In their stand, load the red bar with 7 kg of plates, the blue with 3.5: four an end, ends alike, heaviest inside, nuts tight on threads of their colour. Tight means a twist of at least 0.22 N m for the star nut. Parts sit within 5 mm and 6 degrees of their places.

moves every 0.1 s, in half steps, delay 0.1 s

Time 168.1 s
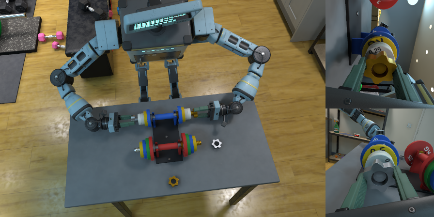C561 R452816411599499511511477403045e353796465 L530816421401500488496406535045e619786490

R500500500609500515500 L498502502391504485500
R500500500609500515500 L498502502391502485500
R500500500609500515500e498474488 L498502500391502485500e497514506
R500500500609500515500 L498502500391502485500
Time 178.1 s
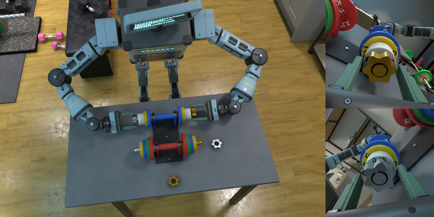C561 R454816412599500511510544411061e353793462 L528816421401500488490450586061e618792491

R502500500391500487500 L500500500609500513500
R500500500391500487500e503518508 L500500500609500513500e502476486
R500500500393500487500 L500500500608498511500
R500500500393500487500 L500500500608498511500
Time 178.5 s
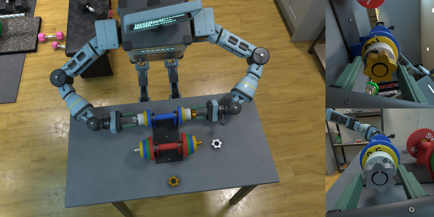C561 R454816412599500511510463408061e354798465 L528816421401500489497402521061e619787489

R500500500395500488500 L498500500605498512500
R500500500405500489460e505518507 L500500500595498511460
R500500500438500494460 L500500500562500506460
R500500500480500497460 L500500500520500503460
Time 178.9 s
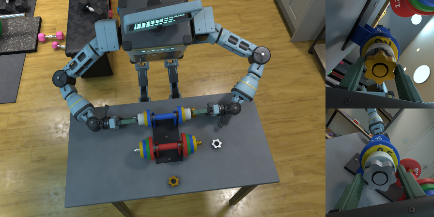C561 R454816412599500511505413451046e355802467 L528816421401500489505410456045e619784488

R502500500526500502460 L500500500474500496490e500500500
R502500500562500506490 L500500500439502492490
R502500500587500510490 L500500500413502490490
R502500500603500512490 L498500500397502488500
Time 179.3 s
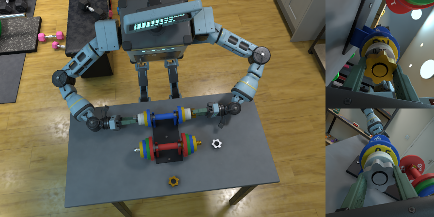C561 R454816412599500511509439421045e354800466 L528816421401500488501400494045e619786489

R502500500609500513500e496472485 L498500500391502487500e497516506
R502500500609500513500 L498500500391502485500
R502500500609500513500 L498500500391504485500
R502500500609500513500 L498500500391504485500
